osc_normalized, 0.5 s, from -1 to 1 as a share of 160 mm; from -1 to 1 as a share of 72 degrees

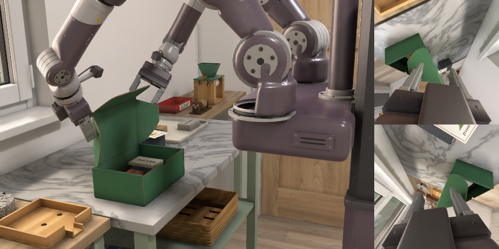R 551 -143 209, 27 59 -76, -83 -26 -49, 66. L 538 151 208, 24 -60 -76, 81 -31 50, 66. Base. Camera -186 1024 503, 43 -87 -26, -90 -44 -2

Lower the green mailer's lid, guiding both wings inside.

[-0.153, 0.179, -0.045, -0.002, 0.001, 0.004, -0.40, -0.127, -0.174, -0.043, 0.002, -0.001, 0.001, -0.41, 0.000, 0.000, 0.000]
